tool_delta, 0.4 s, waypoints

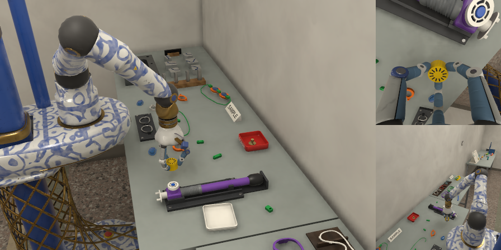R -91 753 1049, -1 100 0, -100 -1 -7, 35, tips 0 -26 146, 21 12 146, -22 13 146. Base. Camera 819, -2 50 86, 100 5 0

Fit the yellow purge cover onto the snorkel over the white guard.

R588503471500501500486t500525488i470482480m530482481 B500500500
